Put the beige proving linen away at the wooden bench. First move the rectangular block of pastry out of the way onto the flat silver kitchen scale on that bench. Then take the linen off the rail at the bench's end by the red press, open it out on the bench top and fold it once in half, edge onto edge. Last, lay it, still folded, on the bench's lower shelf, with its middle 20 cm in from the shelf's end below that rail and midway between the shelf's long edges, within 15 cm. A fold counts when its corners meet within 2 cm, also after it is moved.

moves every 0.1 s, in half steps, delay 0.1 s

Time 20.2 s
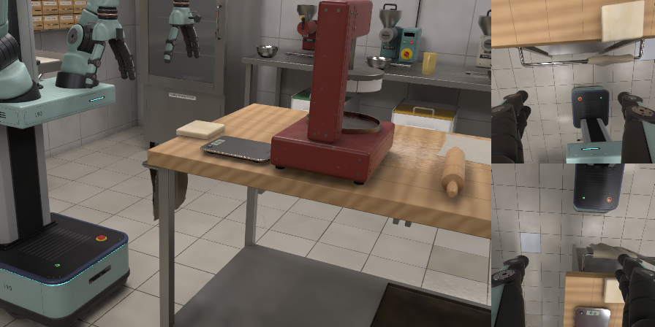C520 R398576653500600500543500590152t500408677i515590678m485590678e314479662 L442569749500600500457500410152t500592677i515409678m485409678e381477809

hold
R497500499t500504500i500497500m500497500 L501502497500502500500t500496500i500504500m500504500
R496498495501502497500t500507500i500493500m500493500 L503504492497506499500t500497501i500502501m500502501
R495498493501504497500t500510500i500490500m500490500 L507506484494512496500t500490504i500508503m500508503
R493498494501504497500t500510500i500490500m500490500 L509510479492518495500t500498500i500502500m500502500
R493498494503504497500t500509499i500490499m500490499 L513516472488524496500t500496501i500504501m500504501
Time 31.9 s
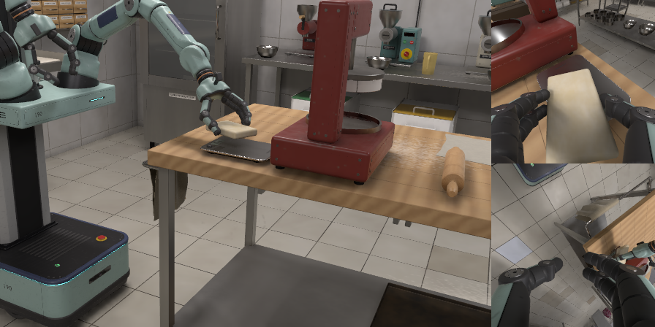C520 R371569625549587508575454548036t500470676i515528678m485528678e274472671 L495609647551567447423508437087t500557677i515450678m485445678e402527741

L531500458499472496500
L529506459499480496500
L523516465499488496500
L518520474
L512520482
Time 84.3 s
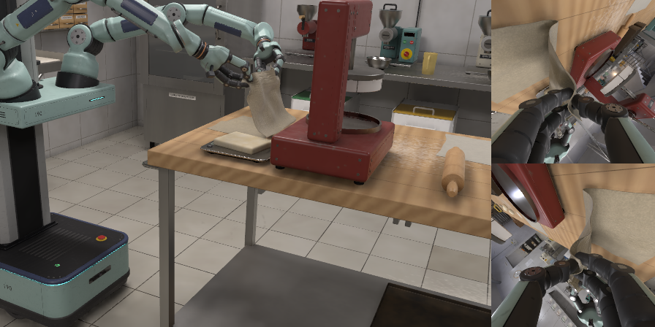C520 R503580689579552531440560552000t500497675i515511674m485509680e367509682 L527580728512541410573435480000t500508678i515492679m485494679e432537800

R469536520468482506500 L469534519517530472500
R471538520469482508500t500518490 L470536516518530474500
R472538522469480508500 L472536515520530473500
R472540517469480510500 L472538515522530474500
R474538516472480511500 L473536513525530475500
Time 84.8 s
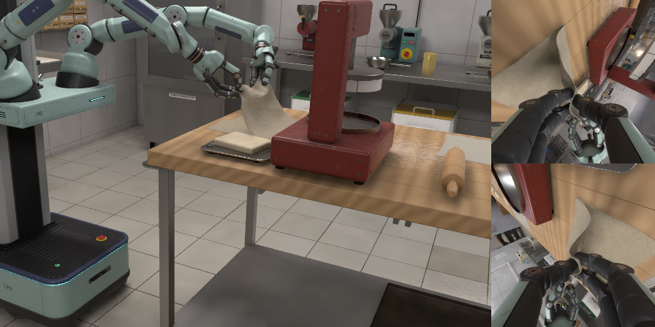C520 R496590694571565528429567522000t500497675i515510674m485509680e367507689 L519591733500554416545425452000t500508678i515492679m485494679e432537800

R476538516475480512500 L475536512526528477500
R480540516475478512500 L476538511528526478500
R480540516475478514500 L478538509528526478500
R482534515477482513500 L479532508527524481500
R485528512480486510500 L483528506524520484500
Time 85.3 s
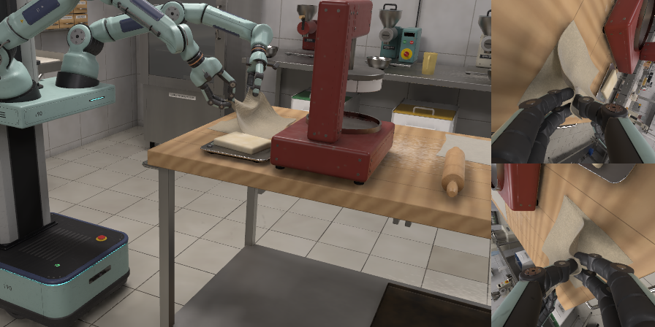C520 R489601698558578523421561492000t500496675i515510674m485509680e371509699 L513601736494573432515433427000t500508678i515493679m485494679e430533795

R490520508486490508500 L488520507516514487500
R493514503491492505500 L490512502512508491500
L496506501
hold
R500500500
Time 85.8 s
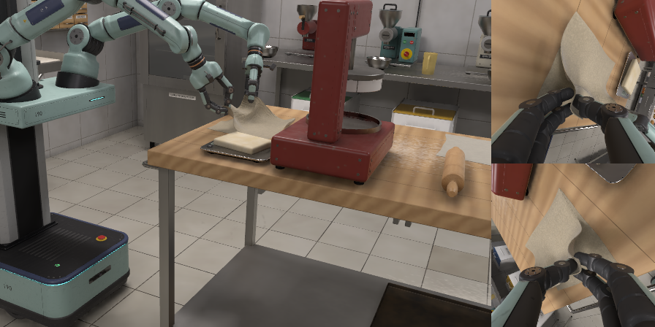C520 R487605699552583520419556481000t500496675i515510674m485509680e372511702 L510605737495581441503441419000t500508678i515493679m485494679e428529792

hold
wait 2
R498502501499502503500 L498502501504502499500
R496504501496504506500 L497504503507504497500
R492506501494506511500 L497506503514506497500
R490510502493508516500 L496508506518506495500
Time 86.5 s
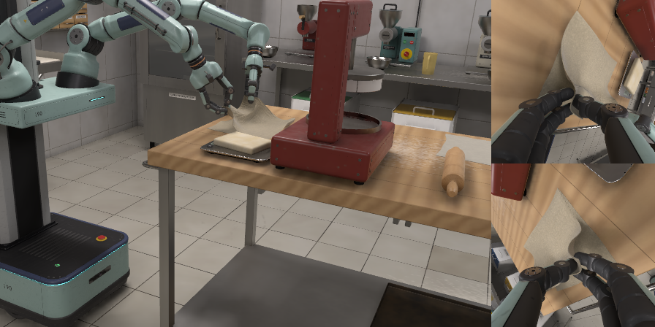C520 R487606699550585518417553481000t500496675i515510674m485509680e372512706 L510606738495583445501445417000t500508678i515493679m485494679e428529790

R488514502491512521500 L494512507524508495500
R486518503490514523500 L493516509529508493500
R486518503490516525500 L492518507531508492500
R487520501492518524500 L491518505532506494500
R490522502495520526500 L493520503533504496500
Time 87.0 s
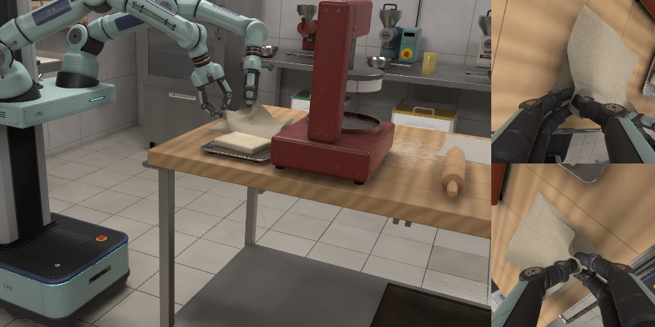C520 R483610700534594506407534489000t500496675i515510674m485509680e377521716 L508610740497594466493466406000t500508678i515493679m485494679e425528781

R493522503497520525500 L493520503531502497500
R494520502497518520500 L494516502528500496500
R494516500499514515500 L496512501523500498500
R496512500500510511500 L498508501516500498500
R497508499499506509500 L498508501513500499500
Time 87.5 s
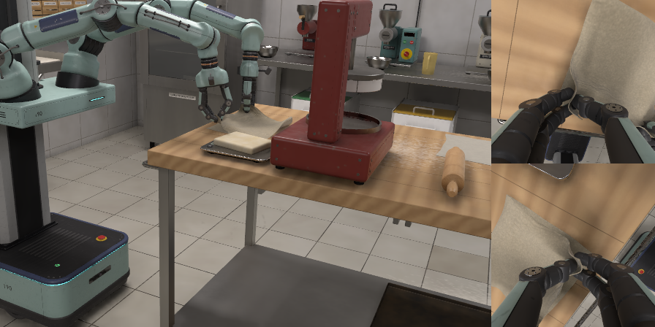C520 R481615700517599500401517503000t500496675i515510674m485508680e383535716 L507615741499599489491489401000t500508678i515493679m485494679e423531771

R498504501500504504500
hold
hold
hold
hold
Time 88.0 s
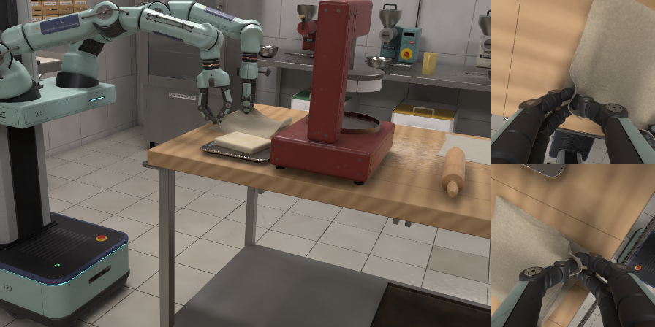C520 R481616700514599499401514506000t500496675i515510674m485508680e384537715 L507616741499600493491493401000t500508678i515493679m485494679e423532770

R499500496 L498502501
R499502496 L496504501
R498504494501498502500 L491506499502500499500
R496506495 L491508499
R496510495499500503500 L490510497502500499500
R497512497499500503500 L491512499504500499500
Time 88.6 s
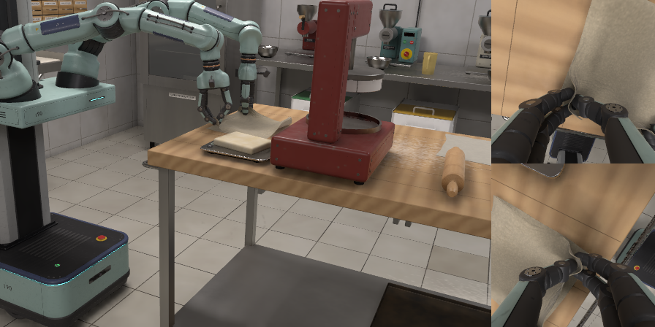C520 R480618700513599500401513505000t500496675i515510674m485508680e384538715 L505617741499600494491494401000t500508678i515493679m485494679e422530769

R499514496501500504500 L494514500
R499512496 L497512499
R499512498501500502500 L499510498503500501500
L498506501
R498510501499498503500 L496506501
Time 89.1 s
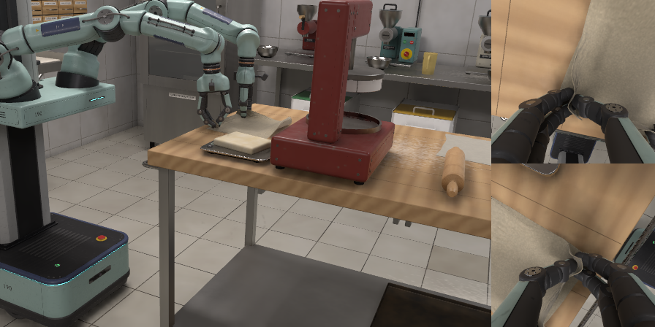C520 R480620699511599500401511506000t500496675i515511675m485508680e385541713 L504620741500600496491496401000t500508678i515493679m485494679e421530768

R494508502 L491506504502498499500
R489508504500496504500 L483506506502496499500
R483508506500494504500 L476506511503494501500
R482508509500494504500 L473506513503494501500
R482508509500494506500 L470506516504492500500
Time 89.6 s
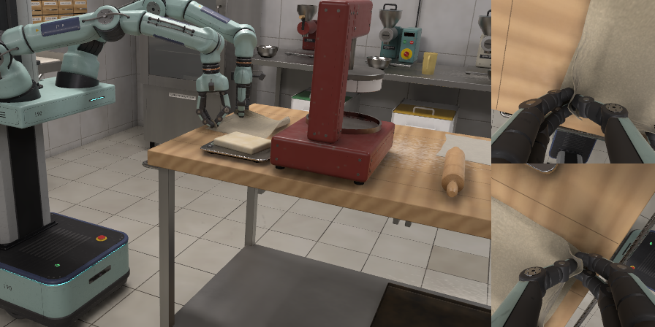C520 R478620700509600500400509502000t500496675i515511675m485508680e384538715 L501620742500600497494497400000t500508678i515493679m485494679e418523767

R482508509498492507500 L470506516504492500500
R481508507498492507500 L469506514503492503500
R480508510500494506500 L472506515503494503500
R482508509500494504500 L473506515503494501500
R485508506500496504500 L478506511504496500500
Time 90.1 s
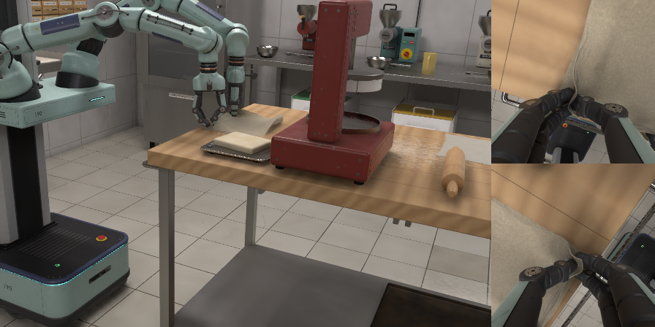C520 R473620702505600500400505496000t500496675i515511675m485508680e383536717 L494620746500600498500498400000t500508678i515493679m485494679e413515767

R491508504500496504500 L486506508
R494508502 L493506505503498501500
hold
hold
hold
